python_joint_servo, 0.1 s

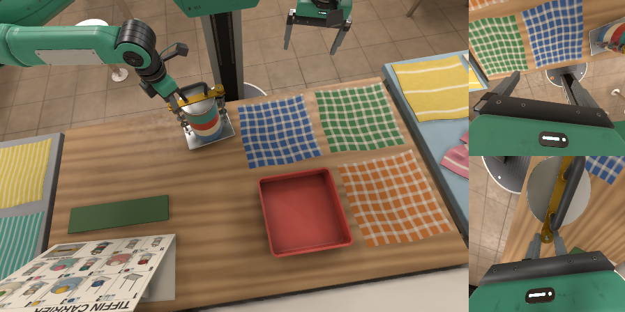R joints 84 54 -90 134 -96 88 -46, 403 -198 230, -1 1 -100, 80 60 0, 26. L joints 86 55 -73 139 99 -100 63, 376 207 331, 0 -1 -100, -36 -93 1, 110. Torso joints 717. Base. Camera 816 -29 763, -36 -1 -93, 14 99 -6
right.servo_j([1.468, 0.943, -1.579, 2.346, -1.675, 1.538, -0.811])
right.gripper.move(0.026)
left.servo_j([1.508, 0.962, -1.271, 2.418, 1.735, -1.754, 1.103])
left.gripper.move(0.110)
torso.move(0.717)
base.move(0.000, 0.000, 0.000)

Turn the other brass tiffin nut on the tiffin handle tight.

right.servo_j([1.465, 0.945, -1.576, 2.347, -1.674, 1.540, -0.761])
right.gripper.move(0.000)
